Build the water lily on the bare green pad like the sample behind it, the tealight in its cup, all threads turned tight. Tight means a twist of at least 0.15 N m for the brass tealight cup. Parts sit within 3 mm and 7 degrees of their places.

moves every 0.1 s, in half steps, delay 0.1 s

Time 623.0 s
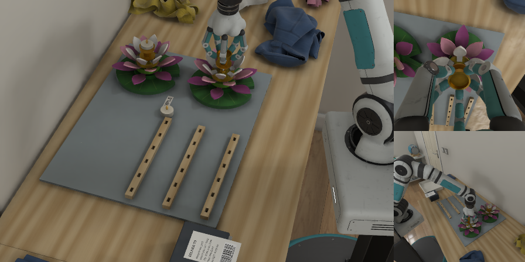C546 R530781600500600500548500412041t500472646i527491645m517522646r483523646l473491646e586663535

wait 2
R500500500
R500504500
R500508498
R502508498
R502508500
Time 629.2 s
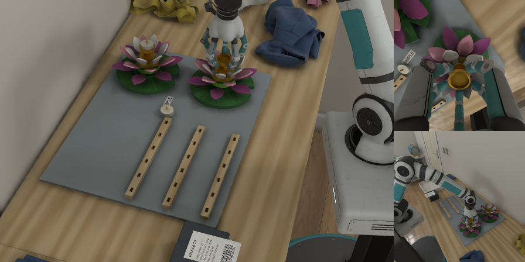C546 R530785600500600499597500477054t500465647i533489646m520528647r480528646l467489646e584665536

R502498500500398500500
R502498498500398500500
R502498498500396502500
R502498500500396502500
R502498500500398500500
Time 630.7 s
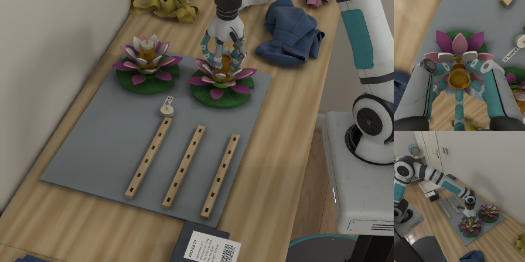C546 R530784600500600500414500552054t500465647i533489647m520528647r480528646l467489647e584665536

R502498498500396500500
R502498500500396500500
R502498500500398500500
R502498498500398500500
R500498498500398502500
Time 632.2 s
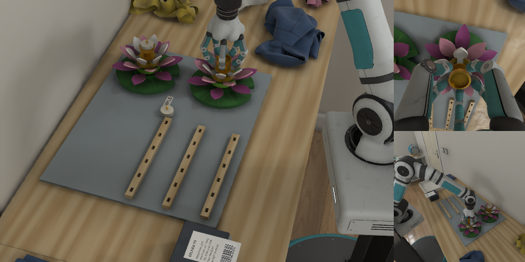C546 R529784600500600500548500412054t500465647i533489647m520528647r480528646l467489647e584665536

Rt500504500i496501500m498496500r502497500l504501500
Rt500505500i494502500m497495500r503496500l505502500
Rt500505500l505502500
Rt500502499i497501499m498498499r501499499l503501499
Rt500504498i494502497m495494497r503495498l506502497
Rt500507497i489503495m493491495r506492496l510503495
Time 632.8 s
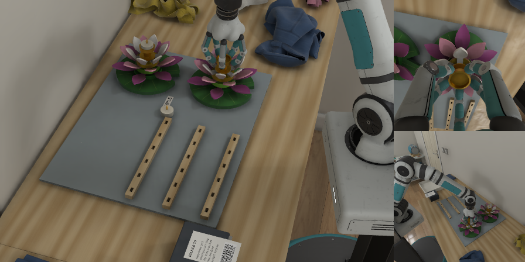C546 R530784600500600500547500412044t500470646i528491647m518524647r482525646l472491646e584665536

R502498500500522500500t500508497i488504494m492489494r507491495l511504495
R502498500500564500500i489504495l510503496
R502498498500594502500t500506498r506492496
R502498498500602502500
R502498500500602500500
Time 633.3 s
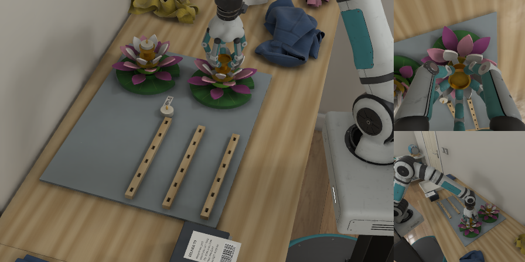C546 R530785600499600500488500401041t500472646i527491646m517523646r483523645l473491646e585665536

R500498500500602498500m492491496
R500498498500602500500
R500498498500604500500
R502498500500604500500
R500498500500602500500
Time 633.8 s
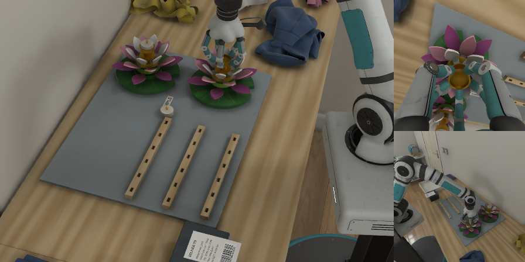C546 R530785600500600500411500454041t500472646i527491646m517523646r483523645l473491646e584665536

R500498500500602500500
R502498500500604500500
R502498500500604502500
R500498500500602502500
R500498500500602500500
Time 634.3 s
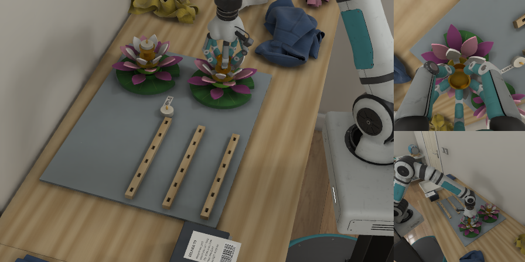C546 R530785600500600500412500548041t500471646i527491646m517523646r483523645l473491646e584665536

R500498500500604500500
R502498500500604500500
R502498500500602500500
R502498500500602500500
R502498500500604500500
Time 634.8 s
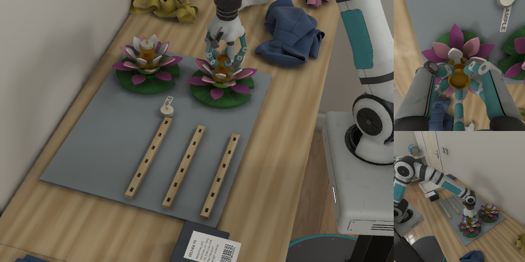C546 R530785600501600500490500600041t500471646i527491646m517523646r482523645l473491646e584665536

R502498500500604500500
R502496500500602500500t500507497i491504496r507494497l510504496
R502496500500602500500
R502498500502602500500
R502498500502602500500
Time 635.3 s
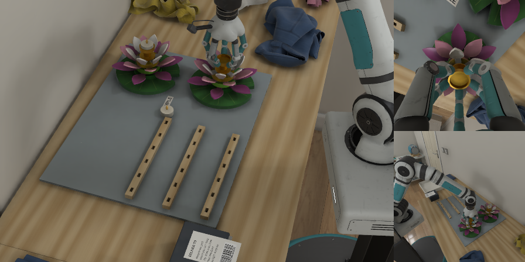C546 R530785600501600500577500564041t500472646i527491646m517523646r483523646l473491646e584665536

R502496498500604500500
R502496500500604500500
R502498500500602500500
R502498500500602500500
R502496500502604500500m492491495r507492496
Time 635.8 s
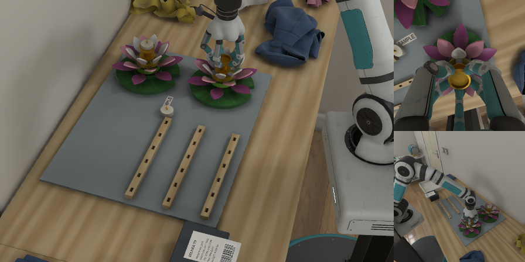C546 R530785600500600499598500481042t500472646i527491646m517523647r483524646l473491646e584665537

R502496498502580500500
R502496498500538502500
hold
hold
hold
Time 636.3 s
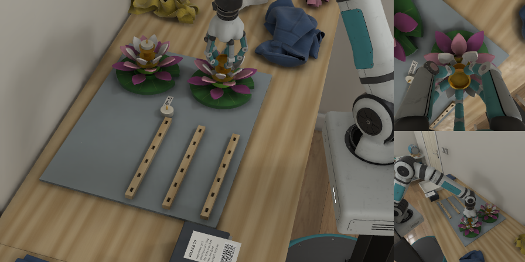C546 R530785600500600500580500439041t500472646i527491646m517523647r483523646l473491646e584665536

hold
hold
R502494498
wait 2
Rt500505498i493503497m494493496r505494497l508502497
Rt500502499i498501499m498498499r502498499l503501499
Rt500499500i501500500m500501500r500501500l499500500
hold
R502496498t500499500m500501500r499501500l499500500
Rt500499500i501500500l499500500
Rt500497500i503499500m502502500r498502500l497499500
Rt500497500i503499500m502503500
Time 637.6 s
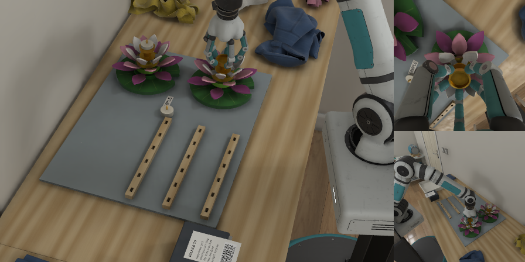C546 R530784600499600500580500439047t500469646i530490646m519525647r481525646l471491646e585664536

Rm502502500
Rt500498500i502499500m501502500r499502500l498499500
R502498500500494500500l498499500
R502498500500458500500t500498500
R502498498500418500500i501500500
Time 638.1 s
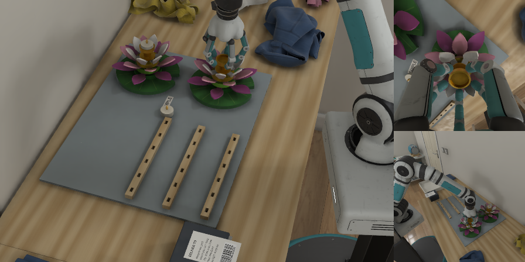C546 R530784600500600499583500444053t500466646i533489646m520528647r480528646l468489646e585665536

R502498498500400500500
R502498500500396500500
R502498500500396500500
R502498498500398500500
R500498498500398502500
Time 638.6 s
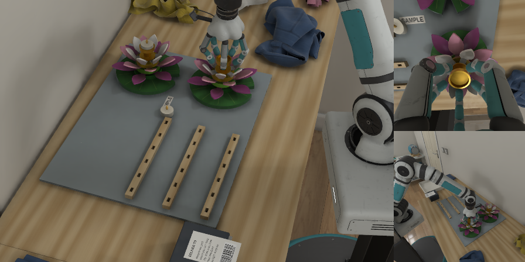C546 R530784600501600499594500535054t500465646i533489646m520528647r480528646l467489646e584665536

R502498500500398502500
R502498500500398500500
R502498500500398500500
R502498498500396500500
R502498498500396500500
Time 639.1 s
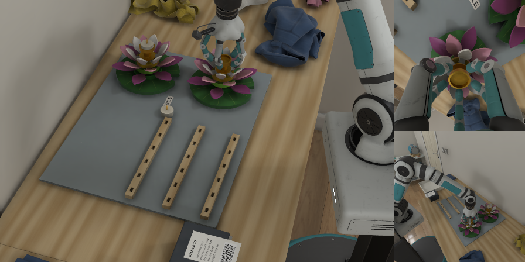C546 R530784600501600500514500599054t500465646i533489646m520528647r480528646l467489646e584665536

R502498500500398500500
R502498500500398500500
R502498500500398500500
R502498498500398500500
R502498498500398500500
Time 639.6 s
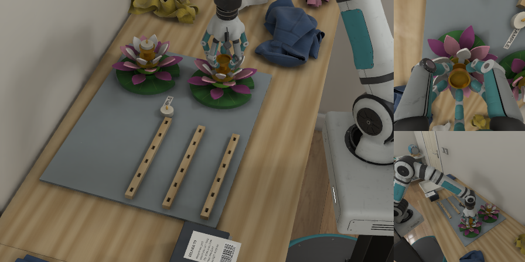C546 R530784600501600500426500567054t500465646i533489646m520528647r480528646l467489646e584665536

R502498498500396502500
R502498500500396500500
R502498500500398500500
R500498498500398500500
R502498498500398500500
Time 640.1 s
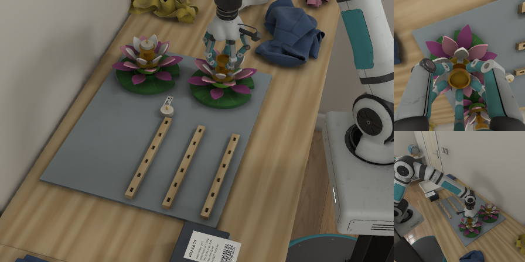C546 R530784600500600500403500476054t500465646i533489646m520528647r480528646l467489646e584664536

R502498498500398500500
R502498500500396500500
R502498500500396500500
R502498500500398500500
R502498498500398502500
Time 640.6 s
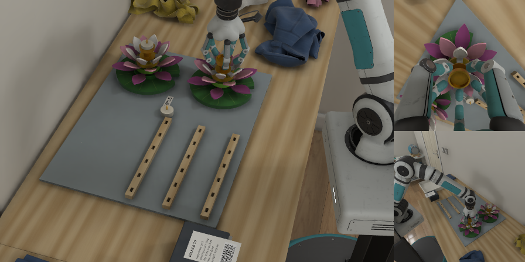C546 R530784600500600500465500406054t500465646i533489646m520528647r480528646l467489646e584665536

R502498498500398502500
R502498500500398500500
R502498500500404500500
R502498498500440500500
R502498498
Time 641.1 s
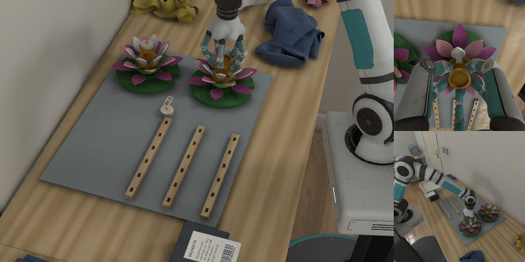C546 R530784600500600499546499411054t500465646i533489646m520528647r480528646l467489646e584665536

hold
R502498500500500502500
hold
hold
hold
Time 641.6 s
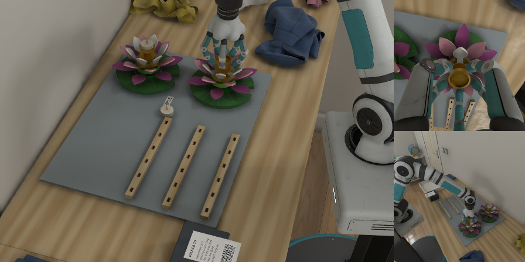C546 R530784600499600499548500412054t500465646i533489646m520528647r480528646l467489646e585664536

hold
R500500500
hold
R502500498
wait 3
R502498500t500502500i497501500m497496499r501498500l503501500
Rt500504500i496501500m497495499r502497500l504501500
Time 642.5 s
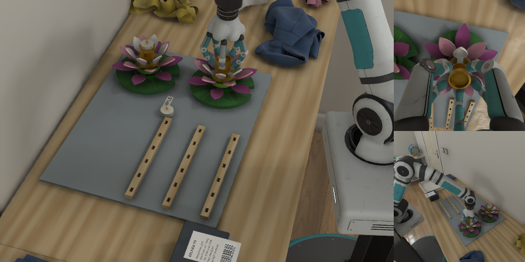C546 R530785600499600499548500412053t500465646i533489646m520528647r480528646l467489646e585665536

Ri496501500
Rt500504500i496501500m498497500r502497500l504501500
Rt500501500i499500500m500500501r501499500l501500500
Rt500501499i496501498m497496498r502497498l504502498
Rt500504498i492503496m494492496r505494497l508503496
Rt500507497i489504495m493490494r506491495l511504495
R500498500502522500500t500506498m493491495r506492496
